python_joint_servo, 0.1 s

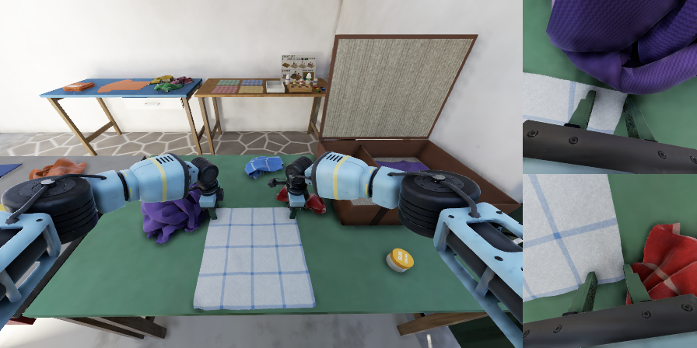R joints 102 15 -106 60 -88 70 -44, 589 -120 813, -1 1 -100, 100 0 -1, 41. L joints 101 23 -104 65 89 -70 -46, 587 180 813, -1 0 -100, 100 2 -1, 44. Torso joints 453. Base. Head 0 41. Camera 169 0 1375, 75 0 -66, 0 -100 0
right.servo_j([1.772, 0.261, -1.846, 1.055, -1.541, 1.217, -0.767])
right.gripper.move(0.041)
left.servo_j([1.760, 0.408, -1.812, 1.142, 1.558, -1.225, -0.800])
left.gripper.move(0.044)
torso.move(0.453)
base.move(0.000, 0.000, 0.000)
head.move(-0.001, 0.722)

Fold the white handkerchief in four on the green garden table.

right.servo_j([1.763, 0.253, -1.847, 1.037, -1.542, 1.213, -0.775])
left.servo_j([1.751, 0.403, -1.813, 1.130, 1.554, -1.217, -0.813])
left.gripper.move(0.041)
head.move(-0.001, 0.724)
